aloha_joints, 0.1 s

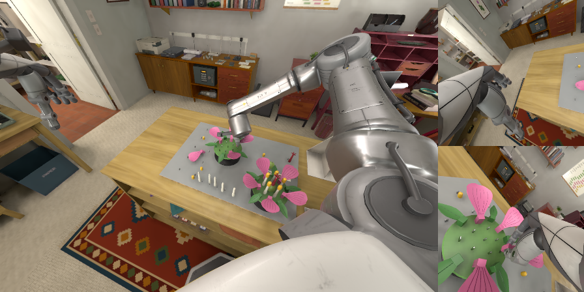R joints 88 66 -111 108 -133 66 -74, 586 -360 130, -4 -13 -99, 86 -51 3, 1, tips 17 38 133, 18 61 135, 7 49 68, -11 46 60. L joints 78 65 -45 129 73 -99 76, 587 192 483, 0 0 -100, -100 0 0, 104, tips 9 10 133, 25 -112 135, 6 -113 135, -11 -113 131. Torso joints 836. Base. Head -25 47. Camera 129 -34 694, 62 -29 -73, -42 -91 0
[1.370, 1.143, -0.780, 2.254, 1.281, -1.730, 1.323, 1.00, 0.009, 0.010, 0.133, 0.025, -0.112, 0.135, 0.006, -0.113, 0.135, -0.011, -0.113, 0.131, 1.534, 1.160, -1.946, 1.880, -2.313, 1.150, -1.285, 0.01, 0.017, 0.038, 0.133, 0.018, 0.061, 0.135, 0.007, 0.049, 0.068, -0.011, 0.046, 0.060, 0.836, 0.000, 0.000, 0.000, -0.432, 0.818]

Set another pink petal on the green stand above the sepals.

[1.370, 1.143, -0.780, 2.253, 1.281, -1.730, 1.322, 1.00, 0.009, 0.010, 0.133, 0.025, -0.112, 0.135, 0.006, -0.113, 0.135, -0.011, -0.113, 0.131, 1.535, 1.146, -1.948, 1.865, -2.299, 1.170, -1.285, 0.00, 0.021, 0.065, 0.122, 0.023, 0.035, 0.122, 0.007, 0.048, 0.068, -0.011, 0.046, 0.060, 0.836, 0.000, 0.000, 0.000, -0.433, 0.818]
